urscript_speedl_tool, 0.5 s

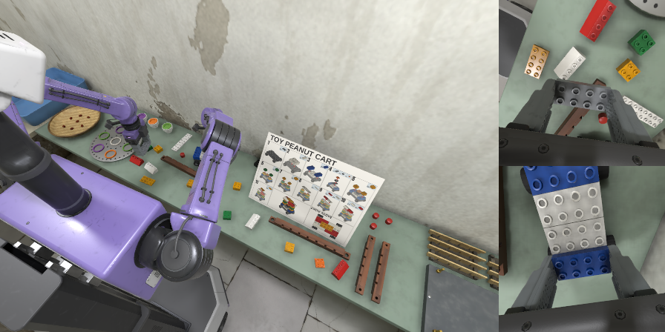R -149 836 719, -1 100 0, 15 0 99, 63. L -459 765 693, 0 100 0, 14 0 99, 63. Base. Camera 896, 0 79 61, 100 0 0

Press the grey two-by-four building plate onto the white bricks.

speedl(in_tool([0.001, -0.001, 0.038, 0.00, 0.00, 0.00]), a=5) # right
rq_move(112) # right
speedl(in_tool([0.000, 0.000, 0.000, 0.00, 0.00, 0.00]), a=5) # left
rq_move(111) # left
set_base([0.000, 0.000, 0.000])
